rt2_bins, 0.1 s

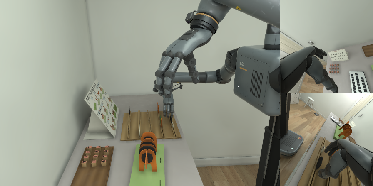R 372 -431 79, 1 0 -100, 24 97 0, 62, tips 17 7 123, 27 86 125, 6 84 125, -16 84 121. L 539 333 533, 0 0 -100, -91 -42 0, 96, tips 17 13 122, 29 -106 123, 6 -107 125, -18 -107 121. Base. Camera 686 844 701, -9 -94 -34, -99 11 -4

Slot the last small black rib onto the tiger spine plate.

0 128 128 120 128 129 127 111 128 131 128 128 128 128 128 127 128 128 127 128 128 128 128 128 128 128 0 128 128 128 128 128 128 128 128 128 128 128 128 128 128 128
